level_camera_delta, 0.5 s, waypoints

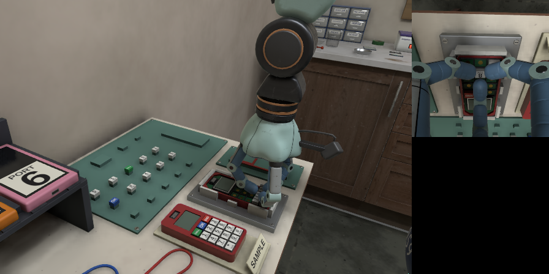R 115 322 413, 0 100 0, -82 0 -57, 13, tips 0 -15 133, 12 7 133, -12 7 133. Base. Camera 345, 3 46 89, 100 -6 0

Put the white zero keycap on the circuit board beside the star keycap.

R480495515500501501507t500497500i503502500m497502500 B499500500
